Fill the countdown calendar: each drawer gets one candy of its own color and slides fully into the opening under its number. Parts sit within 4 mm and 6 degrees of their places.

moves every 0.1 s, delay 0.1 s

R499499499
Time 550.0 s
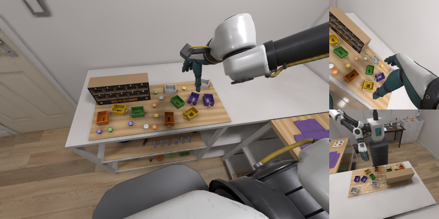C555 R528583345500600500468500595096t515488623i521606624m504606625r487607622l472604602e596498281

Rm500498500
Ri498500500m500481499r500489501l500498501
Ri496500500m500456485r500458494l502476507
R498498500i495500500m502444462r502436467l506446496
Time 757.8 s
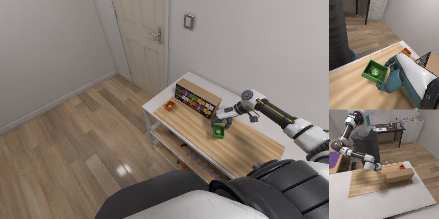C552 R576658342495598482403500524030t515515624i516576625m507545563r490543556l478542551e613586273

B509506498
B515509497
B520512496
B525515494
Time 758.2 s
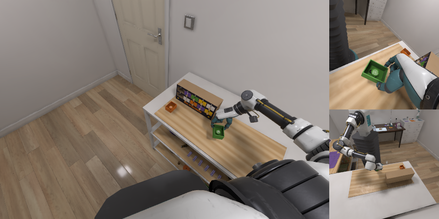C552 R576659343495598482403500524030t515515624i516576625m507545563r490543556l478542551e613586274

B529518493
B533521492
B537523492
B541525491
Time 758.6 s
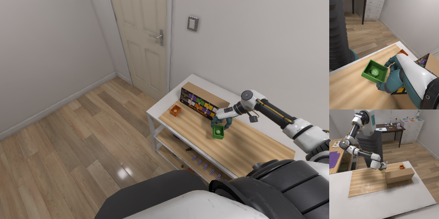C552 R576659343495598482403500524030t515515624i516576625m507545563r490543556l478542551e614586273

B544527490
B547529490
B550531489
B552532488
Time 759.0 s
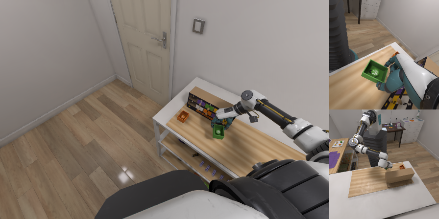C552 R576659343495598482403500524030t515515624i516576625m507545563r490543556l478542551e615586272

B553533488
B555535488
B556535488
B557535487
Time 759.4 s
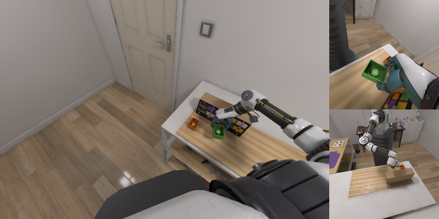C552 R576659342495598482403500524030t515515624i516576625m507545563r490543556l478542551e615586272

B557534487
B555534488
B554534488
B553533488
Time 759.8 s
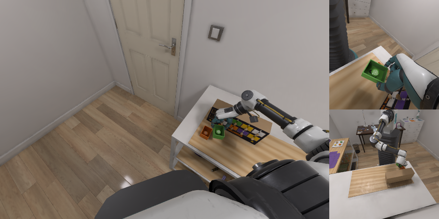C552 R577659342495598482403500524030t515515624i516576625m507545563r490543556l478542551e616586271

B551531488
B549530489
B545528490
B542526491
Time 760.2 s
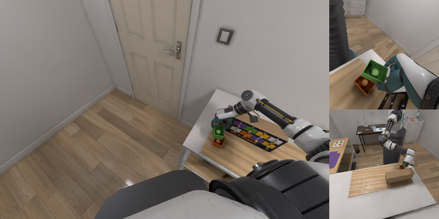C552 R577659342496598482403500524030t515515624i516576625m507545563r490543556l478542551e615586272

B538524492
B535522492
B531519493
B526516494
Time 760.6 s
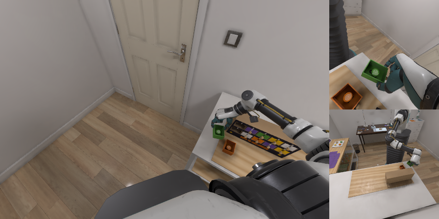C552 R577659342495598482403500524030t515515624i516576625m507545563r490543556l478542551e615586272

B521513495
B516510496
B512507498
B506504499
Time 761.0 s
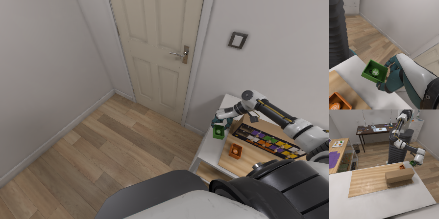C552 R577659342496598482403500524030t515515624i516576625m507545563r490543556l478542551e614586272

hold
hold
hold
hold
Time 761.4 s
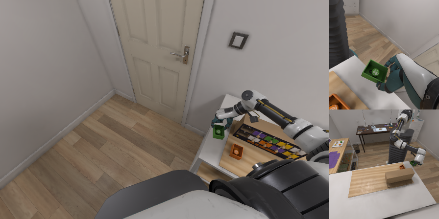C552 R577659342495598482403500524030t515515624i516576625m507545563r490543556l478542551e613586273

hold
hold
hold
hold
